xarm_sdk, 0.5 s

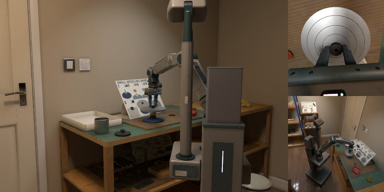R 508 386 120, 0 0 -100, -69 72 0, 33. Base. Camera -1281 130 419, 98 17 -13, 17 -98 0
arm.set_servo_cartesian([507.7, 385.7, 119.6, 179.9, 0.1, -136.3])
arm.set_gripper_position(252)
base.move(0.0, 0.0, 0.0)

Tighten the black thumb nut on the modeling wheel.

arm.set_servo_cartesian([506.9, 384.7, 119.3, 179.9, 0.2, -197.7])
arm.set_gripper_position(176)
